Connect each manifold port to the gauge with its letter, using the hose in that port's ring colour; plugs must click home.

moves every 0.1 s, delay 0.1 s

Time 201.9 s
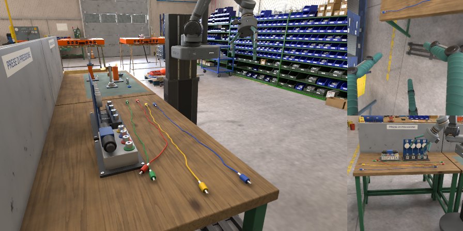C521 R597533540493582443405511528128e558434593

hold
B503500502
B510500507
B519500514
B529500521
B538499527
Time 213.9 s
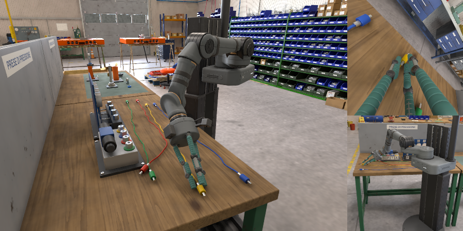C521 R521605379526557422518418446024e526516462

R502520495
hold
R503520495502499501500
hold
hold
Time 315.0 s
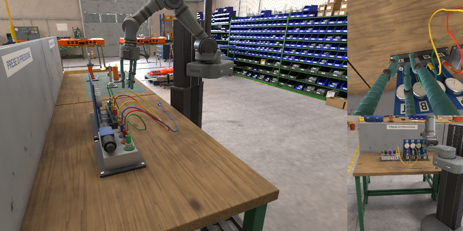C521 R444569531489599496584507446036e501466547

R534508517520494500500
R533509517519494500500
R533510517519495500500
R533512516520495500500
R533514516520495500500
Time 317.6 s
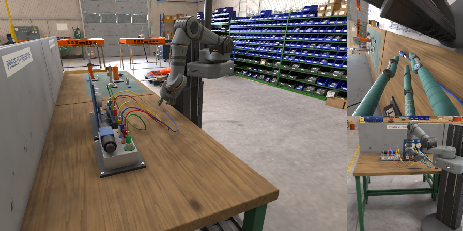C521 R485599557473558577591541502036e515499510

R491509517
R494511511
R497511505
R499509501
R500505500
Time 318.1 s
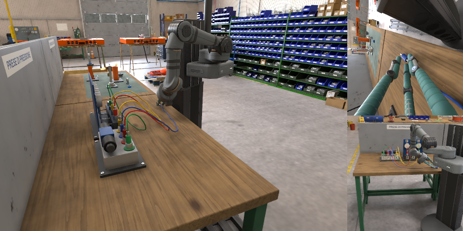C521 R481604564472557577591541502024e509503514

hold
hold
R500502500500500499490
R500501500500500499490
R501501500500500500490
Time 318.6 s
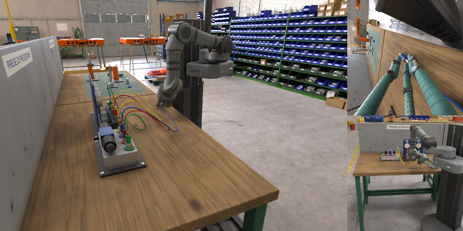C521 R480605564472557577591541503023e509504514

R501500500499500500492
hold
R499498500500500500494
R499491500498500500494
R497483499495501499500
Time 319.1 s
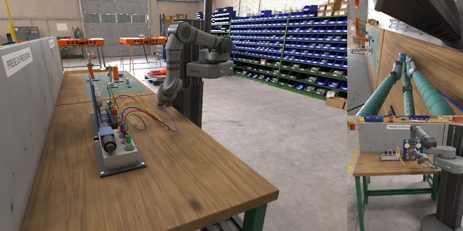C521 R481605564472558577591541502011e509504514

R491475497490503499500
R484469493485504498500
R477467489482504498500
R471467486482504498500
R466470483482505498500
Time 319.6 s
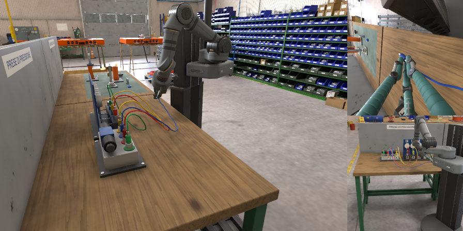C521 R474591561477574564592537490011e510482526

R463473481481505498500
R461475481481504498500
R461477480480504498500
R461479480480504498500
R460481480480504498500
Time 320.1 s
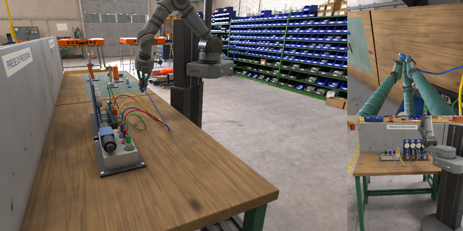C521 R456576551485592537592526471011e506468540

R461483480480504498500
R463485480480504499500
R465488481480504499500
R466491482480504498500
R467495483480504498500
